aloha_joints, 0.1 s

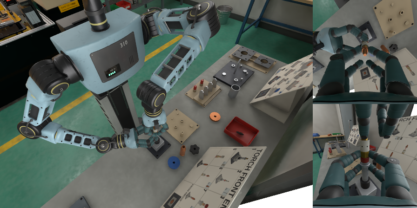R joints -27 39 -22 121 -43 25 152, 356 -49 139, 53 85 1, 85 -53 -1, 10, tips 19 -13 131, 19 13 130, -19 14 131, -19 -13 131. L joints 111 5 -109 99 -71 70 146, 374 -55 207, -1 0 -100, 52 85 0, 11, tips 19 14 131, 19 -14 131, -19 -11 131, -19 11 131. Torso joints 762. Base. Camera 621 -243 782, -47 39 -79, 70 72 -6
[1.940, 0.088, -1.910, 1.728, -1.232, 1.230, 2.540, 0.10, 0.019, 0.014, 0.131, 0.019, -0.014, 0.131, -0.019, -0.011, 0.131, -0.019, 0.011, 0.131, -0.470, 0.678, -0.391, 2.106, -0.759, 0.433, 2.655, 0.09, 0.019, -0.013, 0.131, 0.019, 0.013, 0.130, -0.019, 0.014, 0.131, -0.019, -0.013, 0.131, 0.762, 0.000, 0.000, 0.000]

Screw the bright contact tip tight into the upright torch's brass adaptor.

[1.933, 0.083, -1.901, 1.733, -1.248, 1.236, 2.435, 0.00, 0.019, 0.003, 0.128, 0.019, -0.003, 0.126, -0.019, -0.001, 0.126, -0.019, -0.001, 0.126, -0.475, 0.690, -0.389, 2.115, -0.761, 0.425, 2.660, 0.00, 0.019, 0.010, 0.120, 0.018, -0.025, 0.102, -0.020, -0.027, 0.101, -0.019, 0.029, 0.094, 0.762, 0.000, 0.000, 0.000]
